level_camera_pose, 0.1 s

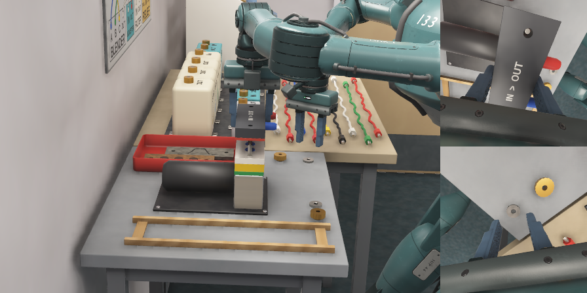R 219 570 1607, 0 100 0, -84 0 55, 40. L 69 459 1399, 0 100 0, 100 0 -5, 57. Base. Camera 626, 1 35 94, 100 -1 0
R555642652500600500416500555040 L517615600500600500600500495057 B500500500

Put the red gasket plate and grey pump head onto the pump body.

R555648652500600500416500555040 L517619600500600500600500495048
